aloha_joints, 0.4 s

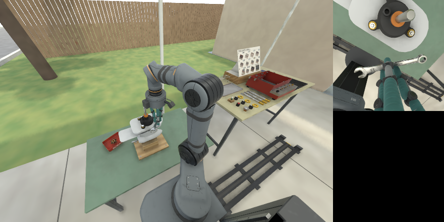R joints 35 -49 -2 105 -28 92 -89, 442 -27 377, 1 0 -100, 97 -24 1, 21. Torso joints 644. Base. Camera 14 131 864, 66 -34 -67, -45 -89 0
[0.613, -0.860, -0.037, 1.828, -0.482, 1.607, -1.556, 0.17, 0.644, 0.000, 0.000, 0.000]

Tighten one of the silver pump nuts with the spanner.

[0.589, -0.901, -0.045, 1.846, -0.474, 1.596, -1.624, 0.00, 0.644, 0.000, 0.000, 0.001]
